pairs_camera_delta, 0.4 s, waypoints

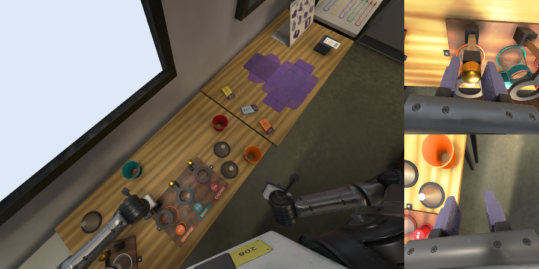R 316 228 698, 23 -16 96, 91 39 -15, 40. L -239 327 709, 0 37 93, 75 -61 24, 36. Base. Head -20 69. Camera 963, 0 -36 -93

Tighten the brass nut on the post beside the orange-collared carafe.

R: position x=+0 y=+0 z=+0 rotation rx=+0.2 ry=-0.2 rz=-0.4 | L: position x=-1 y=+1 z=+0 rotation rx=+0.2 ry=-16.1 rz=-40.8 | base forward=+0 left=+0 turn_left=+0.0 | head pan=+0.1 tilt=+0.0
